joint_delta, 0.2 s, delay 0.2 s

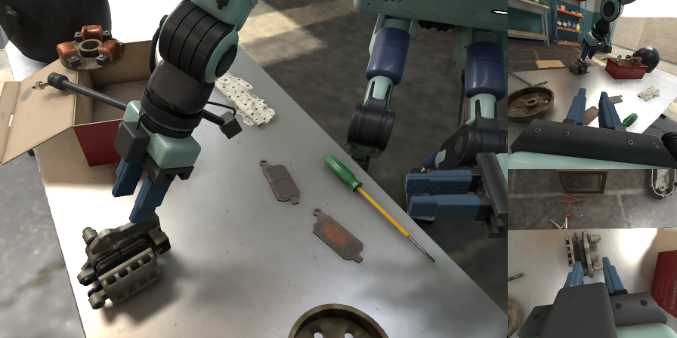R joints -6 58 -41 64 3 21 25, 539 -404 113, 35 -35 -87, -59 -80 8, 38. L joints 15 69 20 73 60 53 32, 447 -55 137, 15 -97 -18, -99 -15 0, 26. Torso joints 77. Camera 810 -172 529, -65 -17 -74, -27 96 1

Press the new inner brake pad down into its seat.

R558568521389509520499497 L500500500499500500500500
